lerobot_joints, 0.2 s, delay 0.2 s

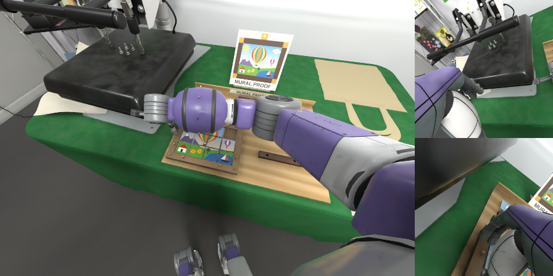R joints 86 13 -80 87 23 -97 99, 550 -10 47, 0 0 -100, 86 -50 0, 62, tips 15 8 124, 24 85 126, 6 86 125, -10 40 66. L joints 108 66 -28 138 92 -115 63, 357 239 408, 0 0 -100, -100 0 0, 96, tips 15 12 123, 21 -106 124, 4 -106 125, -13 -107 122. Torso joints 419. Base. Head -16 57. Camera 158 -19 519, 53 -15 -84, -28 -96 0
{"right_j1.pos": 85.6, "right_j2.pos": 13.1, "right_j3.pos": -80.1, "right_j4.pos": 86.9, "right_j5.pos": 23.0, "right_j6.pos": -96.7, "right_j7.pos": 99.1, "right_grip.pos": 65, "right_thumb_x.pos": 14.8, "right_thumb_y.pos": 8.0, "right_thumb_z.pos": 124.4, "right_index_x.pos": 23.7, "right_index_y.pos": 85.3, "right_index_z.pos": 125.6, "right_middle_x.pos": 6.2, "right_middle_y.pos": 85.6, "right_middle_z.pos": 125.4, "right_ring_x.pos": -9.9, "right_ring_y.pos": 40.1, "right_ring_z.pos": 66.2, "left_j1.pos": 108.0, "left_j2.pos": 65.9, "left_j3.pos": -27.9, "left_j4.pos": 137.8, "left_j5.pos": 91.7, "left_j6.pos": -115.0, "left_j7.pos": 62.5, "left_grip.pos": 100, "left_thumb_x.pos": 15.0, "left_thumb_y.pos": 12.0, "left_thumb_z.pos": 123.1, "left_index_x.pos": 21.1, "left_index_y.pos": -105.7, "left_index_z.pos": 124.2, "left_middle_x.pos": 4.0, "left_middle_y.pos": -106.2, "left_middle_z.pos": 125.3, "left_ring_x.pos": -12.5, "left_ring_y.pos": -106.9, "left_ring_z.pos": 121.5, "t1.pos": 419.1, "forward.pos": 0.0, "left.pos": 0.0, "turn_left.pos": 0.0, "pan.pos": -16.1, "tilt.pos": 56.9}

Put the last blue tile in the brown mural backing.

{"right_j1.pos": 84.6, "right_j2.pos": 13.0, "right_j3.pos": -80.6, "right_j4.pos": 86.1, "right_j5.pos": 21.9, "right_j6.pos": -95.5, "right_j7.pos": 99.5, "right_grip.pos": 65, "right_thumb_x.pos": 14.3, "right_thumb_y.pos": 7.8, "right_thumb_z.pos": 124.4, "right_index_x.pos": 23.7, "right_index_y.pos": 85.5, "right_index_z.pos": 125.6, "right_middle_x.pos": 6.1, "right_middle_y.pos": 85.1, "right_middle_z.pos": 125.4, "right_ring_x.pos": -9.9, "right_ring_y.pos": 39.8, "right_ring_z.pos": 66.2, "left_j1.pos": 107.9, "left_j2.pos": 65.9, "left_j3.pos": -27.9, "left_j4.pos": 137.8, "left_j5.pos": 91.7, "left_j6.pos": -115.0, "left_j7.pos": 62.5, "left_grip.pos": 100, "left_thumb_x.pos": 15.0, "left_thumb_y.pos": 12.0, "left_thumb_z.pos": 123.1, "left_index_x.pos": 21.1, "left_index_y.pos": -105.7, "left_index_z.pos": 124.2, "left_middle_x.pos": 4.0, "left_middle_y.pos": -106.2, "left_middle_z.pos": 125.3, "left_ring_x.pos": -12.5, "left_ring_y.pos": -106.9, "left_ring_z.pos": 121.5, "t1.pos": 419.1, "forward.pos": -0.1, "left.pos": 0.0, "turn_left.pos": 0.0, "pan.pos": -16.1, "tilt.pos": 56.9}
